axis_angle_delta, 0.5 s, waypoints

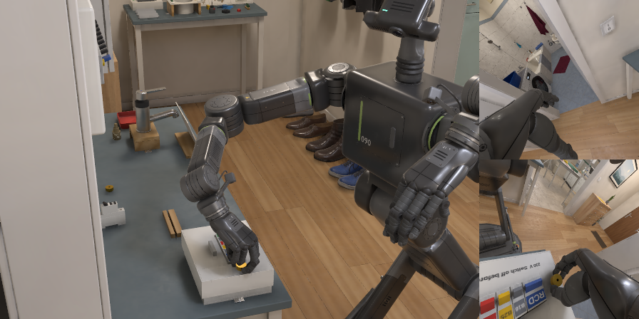R 456 -20 88, 0 -2 -100, -45 89 -2, 17, tips 15 31 124, 24 63 125, 6 63 125, -9 41 57, -21 41 52. L 410 444 447, 0 0 -100, -100 0 0, 96, tips 15 12 123, 21 -106 124, 4 -106 125, -13 -107 122, -28 -104 102. Base. Camera 1104 1034 991, -47 -76 -45, -86 52 1

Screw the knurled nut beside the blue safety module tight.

right position: -0.1 0.0 0.0; rotation: 0.02 0.00 -1.00 46.3; gripper: 0.2; thumb: 0.3 1.8 -0.6; index: -0.2 -0.9 -0.3; middle: 0.0 -0.7 -0.3; ring: -0.1 0.1 -0.1; little: 0.0 0.1 -0.1
left position: 0.0 0.1 0.0
base: 0.0 0.0 0.0
